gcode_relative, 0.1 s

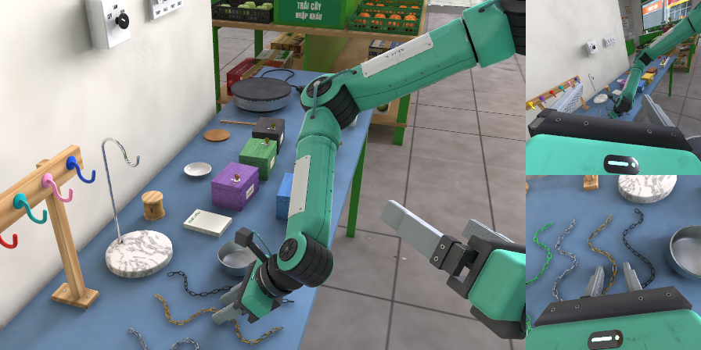R 675 -294 16, 53 -47 -71, -66 -75 1, 36. L 582 53 408, -5 -99 -9, -90 9 -42, 110. Camera 907 311 689, -39 -76 -51, -89 46 0

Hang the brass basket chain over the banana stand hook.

T1 G91 G1 X-0.2 Y-0.2 Z-1.6
